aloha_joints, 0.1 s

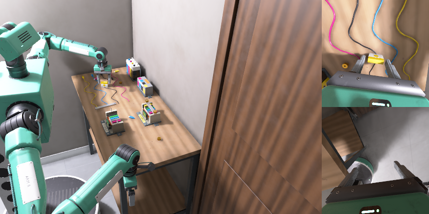R joints 26 72 -29 123 -105 98 -140, 440 -404 32, 0 0 -100, 0 -100 0, 110. L joints 67 92 -77 114 86 -80 -83, 424 532 41, 1 1 -100, -96 27 0, 61. Torso joints 551. Base. Camera 353 -1123 961, 23 79 -57, 97 -26 3
[1.169, 1.610, -1.348, 1.993, 1.500, -1.397, -1.448, 0.55, 0.451, 1.249, -0.497, 2.140, -1.828, 1.704, -2.442, 1.00, 0.551, 0.000, 0.000, 0.000]

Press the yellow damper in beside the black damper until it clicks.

[1.168, 1.611, -1.348, 1.994, 1.500, -1.397, -1.449, 0.55, 0.451, 1.249, -0.498, 2.140, -1.828, 1.704, -2.442, 1.00, 0.551, 0.000, 0.000, 0.000]
